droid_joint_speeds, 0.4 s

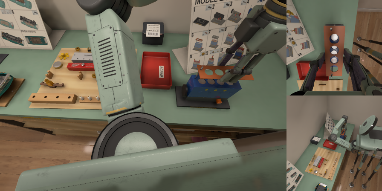R joints -11 117 60 115 52 103 -15, 416 -295 189, 0 0 -100, -98 19 0, 53. Torso joints 558. Base. Head -8 61. Camera 220 -9 450, 48 -7 -88, -15 -99 0

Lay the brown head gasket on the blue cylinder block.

[-0.02, -0.10, 0.14, 0.19, 0.13, -0.15, -0.05, 0.64, 0.000, 0.000, 0.000, 0.000, 0.00, 0.00]
